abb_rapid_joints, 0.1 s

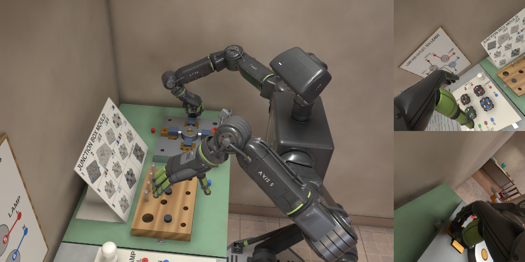R joints 97 55 -116 77 -75 108 8, 406 -428 88, 0 0 -100, -98 -19 0, 19, tips 11 29 124, 24 62 125, 6 63 125, -10 40 61, -21 40 55. L joints 12 114 31 102 112 -89 23, 352 389 471, 0 0 -100, -100 0 0, 96, tips 15 12 123, 21 -106 124, 4 -106 125, -13 -107 122, -28 -104 102. Torso joints 420. Base. Camera 278 1019 1173, 6 -77 -63, -99 -10 3
T_ROB_R: MoveAbsJ [97.3,54.9,-116.2,77.0,-75.4,108.1,8.5], vmax, fine, tool0;
T_ROB_R: g_MoveTo 19.0;
T_ROB_R: Set_thumb [10.9,28.7,123.8];
T_ROB_R: Set_index [24.3,62.0,125.2];
T_ROB_R: Set_middle [6.3,63.3,125.4];
T_ROB_R: Set_ring [-9.7,40.2,60.5];
T_ROB_R: Set_little [-20.8,39.8,54.7];
T_ROB_L: MoveAbsJ [12.3,114.5,30.6,102.1,112.4,-88.9,23.5], vmax, fine, tool0;
T_ROB_L: g_MoveTo 96.0;
T_ROB_L: Set_thumb [15.0,12.0,123.1];
T_ROB_L: Set_index [21.1,-105.6,124.2];
T_ROB_L: Set_middle [4.0,-106.2,125.3];
T_ROB_L: Set_ring [-12.6,-106.9,121.5];
T_ROB_L: Set_little [-28.2,-104.4,102.2];
Set_torso [419.7];
Set_base [0.0,0.0,0.0];

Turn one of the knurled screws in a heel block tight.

T_ROB_R: MoveAbsJ [95.6,55.8,-114.2,72.0,-68.3,107.5,18.8], vmax, fine, tool0;
T_ROB_R: g_MoveTo 4.0;
T_ROB_R: Set_thumb [19.9,60.6,110.8];
T_ROB_R: Set_index [21.1,46.4,119.5];
T_ROB_R: Set_middle [5.8,46.1,118.2];
T_ROB_R: Set_ring [-9.7,41.2,57.5];
T_ROB_R: Set_little [-20.8,39.8,52.7];
T_ROB_L: MoveAbsJ [12.3,114.5,30.5,102.1,112.4,-88.9,23.4], vmax, fine, tool0;
Set_base [0.0,0.1,0.0];
